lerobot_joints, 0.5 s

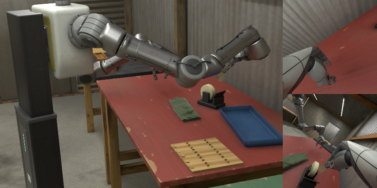R joints 48 39 -9 65 107 -92 -68, 709 -248 198, 1 50 -87, 2 87 50, 0, tips 18 47 135, 17 60 137, 7 49 68, -11 47 60. L joints 25 24 -25 110 14 -88 33, 645 202 75, 0 0 -100, -100 7 0, 24, tips 14 -22 134, 16 -79 135, 7 -47 80, -11 -44 71. Torso joints 750. Base. Camera -512 -1651 680, 46 83 -31, 87 -50 -4
{"right_j1.pos": 48.4, "right_j2.pos": 38.6, "right_j3.pos": -8.9, "right_j4.pos": 65.3, "right_j5.pos": 107.1, "right_j6.pos": -92.0, "right_j7.pos": -67.5, "right_grip.pos": 0, "right_thumb_x.pos": 17.8, "right_thumb_y.pos": 46.7, "right_thumb_z.pos": 135.0, "right_index_x.pos": 17.2, "right_index_y.pos": 59.9, "right_index_z.pos": 136.8, "right_middle_x.pos": 7.1, "right_middle_y.pos": 48.8, "right_middle_z.pos": 67.7, "right_ring_x.pos": -11.4, "right_ring_y.pos": 47.0, "right_ring_z.pos": 60.4, "left_j1.pos": 24.8, "left_j2.pos": 23.5, "left_j3.pos": -25.1, "left_j4.pos": 109.8, "left_j5.pos": 13.9, "left_j6.pos": -87.6, "left_j7.pos": 33.4, "left_grip.pos": 23, "left_thumb_x.pos": 13.9, "left_thumb_y.pos": -22.5, "left_thumb_z.pos": 134.2, "left_index_x.pos": 16.4, "left_index_y.pos": -78.9, "left_index_z.pos": 135.3, "left_middle_x.pos": 6.8, "left_middle_y.pos": -46.9, "left_middle_z.pos": 79.8, "left_ring_x.pos": -10.7, "left_ring_y.pos": -43.5, "left_ring_z.pos": 71.2, "t1.pos": 750.1, "forward.pos": 0.0, "left.pos": 0.0, "turn_left.pos": 0.0}

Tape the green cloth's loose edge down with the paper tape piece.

{"right_j1.pos": 44.3, "right_j2.pos": 39.7, "right_j3.pos": -8.2, "right_j4.pos": 73.3, "right_j5.pos": 105.5, "right_j6.pos": -86.3, "right_j7.pos": -61.7, "right_grip.pos": 0, "right_thumb_x.pos": 19.5, "right_thumb_y.pos": 66.0, "right_thumb_z.pos": 127.4, "right_index_x.pos": 21.6, "right_index_y.pos": 35.7, "right_index_z.pos": 127.2, "right_middle_x.pos": 7.1, "right_middle_y.pos": 48.0, "right_middle_z.pos": 67.8, "right_ring_x.pos": -11.4, "right_ring_y.pos": 47.1, "right_ring_z.pos": 60.4, "left_j1.pos": 24.7, "left_j2.pos": 23.5, "left_j3.pos": -25.1, "left_j4.pos": 109.9, "left_j5.pos": 13.8, "left_j6.pos": -87.6, "left_j7.pos": 33.5, "left_grip.pos": 31, "left_thumb_x.pos": 13.0, "left_thumb_y.pos": -15.5, "left_thumb_z.pos": 134.1, "left_index_x.pos": 16.4, "left_index_y.pos": -85.9, "left_index_z.pos": 135.3, "left_middle_x.pos": 6.8, "left_middle_y.pos": -47.3, "left_middle_z.pos": 80.2, "left_ring_x.pos": -10.7, "left_ring_y.pos": -43.4, "left_ring_z.pos": 71.0, "t1.pos": 750.0, "forward.pos": 0.0, "left.pos": 0.1, "turn_left.pos": 0.0}
